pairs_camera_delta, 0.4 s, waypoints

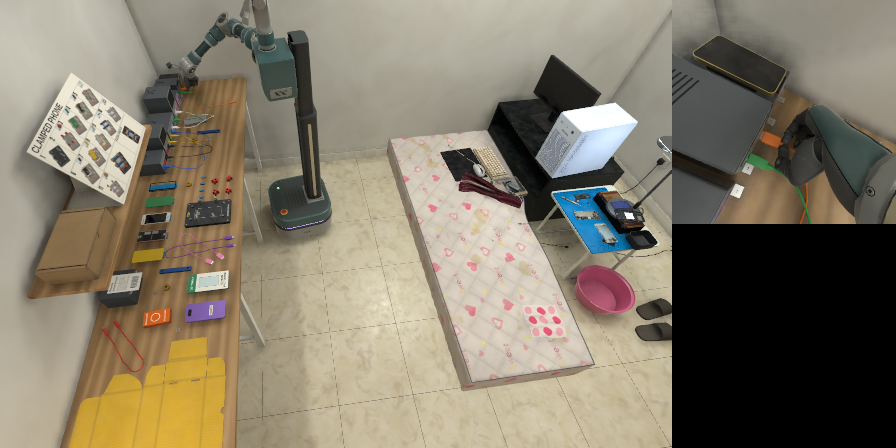R -907 -821 2234, -24 72 65, -13 -69 72, 0, tips 18 38 105, 19 52 107, 6 43 67, -10 40 59, -21 39 54. Base. Camera 1305, -1 -60 -80

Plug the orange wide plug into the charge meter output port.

position x=-7 y=+1 z=-4 rotation rx=+0.0 ry=+1.3 rz=+1.4 thumb thumb_x=+2 thumb_y=+15 thumb_z=-9 index index_x=+3 index_y=-14 index_z=-10 middle middle_x=+0 middle_y=+0 middle_z=-3 ring ring_x=+0 ring_y=+1 ring_z=-3 little little_x=+0 little_y=+1 little_z=-2 | base forward=+0 left=+0 turn_left=-0.1
